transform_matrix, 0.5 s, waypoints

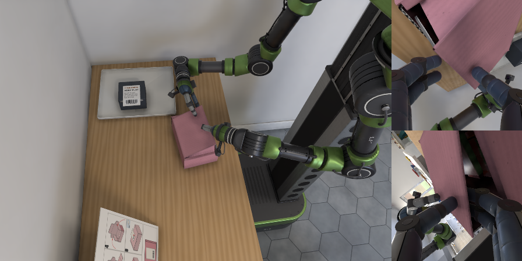R 449 -95 122, -25 87 -43, -36 -50 -79, 2, tips 0 -7 142, 12 13 145, -12 12 146. L 396 6 131, 20 -59 -78, 87 -26 42, 40, tips 0 29 145, 12 -28 147, -12 -28 146. Base. Camera 589 595 1123, -11 -52 -85, -99 14 4
right matrix: 0.898 -0.363 -0.249 0.449 0.040 -0.497 0.867 -0.095 -0.439 -0.788 -0.431 0.122; gripper: 0.002; thumb: 0.000 -0.007 0.142; index: 0.012 0.013 0.145; middle: -0.012 0.012 0.146
left matrix: 0.450 0.871 0.198 0.396 0.763 -0.261 -0.591 0.006 -0.463 0.418 -0.782 0.131; gripper: 0.040; thumb: 0.000 0.029 0.145; index: 0.012 -0.028 0.147; middle: -0.012 -0.028 0.146
base: 0.000 0.000 0.000

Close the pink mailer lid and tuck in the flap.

right matrix: 0.898 -0.370 -0.238 0.450 0.026 -0.495 0.868 -0.103 -0.439 -0.786 -0.435 0.126; gripper: 0.000; thumb: 0.000 -0.008 0.142
left matrix: 0.443 0.874 0.200 0.396 0.757 -0.245 -0.606 0.006 -0.480 0.420 -0.770 0.130; gripper: 0.031; thumb: 0.000 0.025 0.145; index: 0.012 -0.023 0.147; middle: -0.012 -0.024 0.146
